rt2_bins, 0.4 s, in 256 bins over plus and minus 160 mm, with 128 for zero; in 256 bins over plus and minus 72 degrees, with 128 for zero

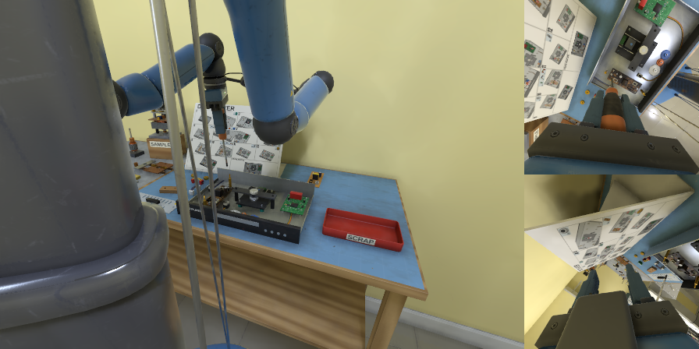R 517 -402 242, 59 54 -60, -75 8 -66, 50. L 421 -207 244, 7 -8 -99, -95 31 -9, 30. Base. Camera -338 -132 436, 87 -24 -43, -26 -96 1

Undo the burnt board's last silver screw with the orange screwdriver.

0 128 128 128 128 128 128 118 129 127 124 134 125 63 255 128 128 128
